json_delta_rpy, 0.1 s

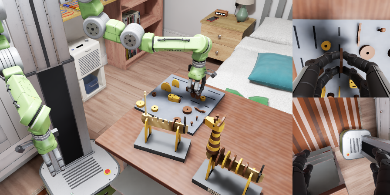R 392 -193 91, -23 0 -97, -97 1 23, 126, tips 18 -74 147, 18 74 147, -18 74 147, -18 -74 147. L 478 528 88, 1 0 -100, 23 -97 0, 0, tips 18 7 146, 18 -8 146, -18 -8 146, -18 7 146. Base. Camera 1124 -289 855, -62 48 -62, 63 77 -3

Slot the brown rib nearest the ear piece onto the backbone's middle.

{"left": {"position": {"x": 4.8, "y": -14.3, "z": 9.1}, "rotation": {"roll": 0.0, "pitch": -0.1, "yaw": -3.8}}}
